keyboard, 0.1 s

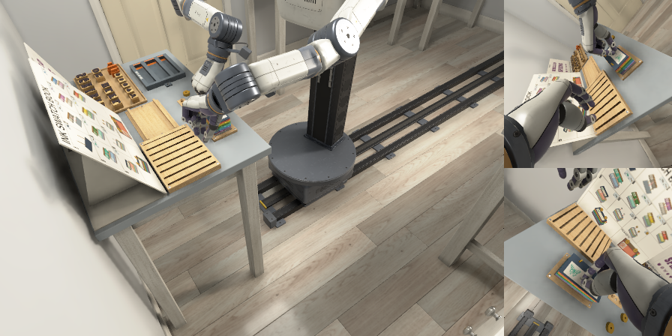R -151 594 834, 8 99 7, -76 11 -64, 0, tips 15 40 124, 17 52 126, 7 44 63, -10 43 57, -22 42 51. L -154 529 629, -31 95 -8, 53 11 -84, 13, tips 15 -33 125, 24 -60 125, 7 -61 126, -10 -40 66, -21 -39 60. Base. Camera 1467, -5 72 69, 100 6 0

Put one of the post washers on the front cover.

-
